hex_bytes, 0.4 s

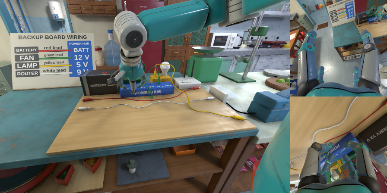R -51 187 435, -7 88 47, -18 -48 86, 34, tips 0 -24 123, 24 0 123, 0 24 123, -24 0 123. L -448 -158 -156, -15 50 85, 82 -42 39, 126, tips 0 73 123, 73 0 123, 0 -73 123, -73 0 123. Base. Head -44 28. Camera 271, 0 47 88, 100 0 0

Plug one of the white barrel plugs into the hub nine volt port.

A487AF8209EA88FAF8BB7800800800800800800800800800800800800800800800800800800000800800800800800800800800800800800800800800800800800
